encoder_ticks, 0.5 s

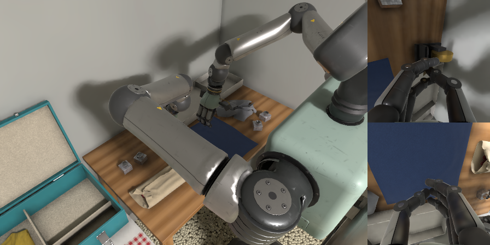R joints 106 37 -121 104 -53 13 63, 529 -144 94, 0 24 -97, -7 97 24, 0, tips 0 -6 144, 23 2 146, 0 8 148, -23 2 146. L joints 102 9 -117 91 -59 -27 -9, 666 12 123, 62 0 -79, 79 -1 62, 0, tips 0 2 144, 23 11 140, 0 -12 150, -23 11 141. Torso joints 703. Base. Camera -5 495 886, 53 -50 -69, -70 -71 -3
3258,2468,666,3227,1442,2199,2762,0,0,-6,144,23,2,146,0,8,148,-23,2,146,3206,2151,719,3087,1376,1742,1941,0,0,2,144,23,11,140,0,-12,150,-23,11,141,703,0,0,2048

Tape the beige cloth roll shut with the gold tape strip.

3258,2468,666,3227,1442,2199,2762,0,0,-3,144,23,2,146,0,5,146,-23,2,146,3209,2128,752,2953,1341,1923,1854,0,0,-21,128,23,11,140,0,13,139,-23,11,140,703,0,0,2048
